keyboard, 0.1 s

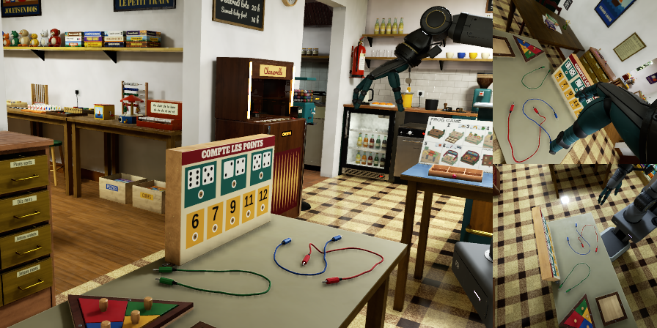R 311 56 1049, 0 100 0, -98 0 20, 81, tips 13 -10 103, 18 89 104, 3 90 105. Base. Camera 457, 1 19 98, 100 -4 0

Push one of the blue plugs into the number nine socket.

> a1 B 18 9 0.0
